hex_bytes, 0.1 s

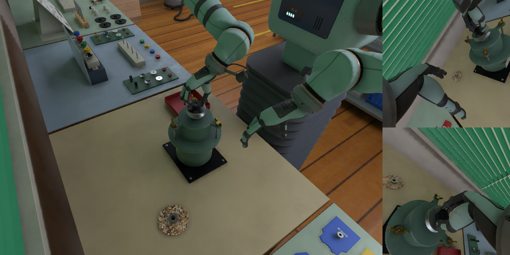R 21 444 515, 0 100 0, -98 1 -19, 21, tips 13 23 104, 21 56 105, 5 57 105. L 178 409 357, 0 100 0, 97 0 23, 81, tips 13 10 103, 20 -89 104, 5 -89 105. Base. Camera 686, 1 73 69, 100 -2 0

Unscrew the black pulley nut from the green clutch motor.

80080B7FF8027FB7C7ECA800800800800800800800800800800800800800800800000800800800800800800800800800800800800
